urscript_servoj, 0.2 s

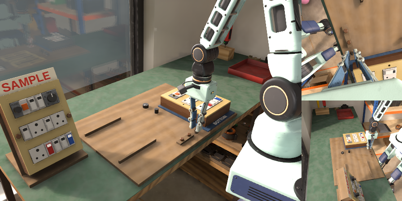R joints 31 18 9 140 -7 22 -95, 312 -115 52, 0 0 -100, 98 -19 0, 17. Torso joints 385. Base. Camera -5 668 611, 48 -73 -49, -83 -56 2
servoj([0.5359, 0.3081, 0.1548, 2.4512, -0.1159, 0.3874, -1.6652])
rq_move(224)
set_torso([0.385])
set_base([0.000, 0.000, 0.0000])

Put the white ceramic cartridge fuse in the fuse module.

servoj([0.5304, 0.3139, 0.1513, 2.4553, -0.1207, 0.3753, -1.6588])
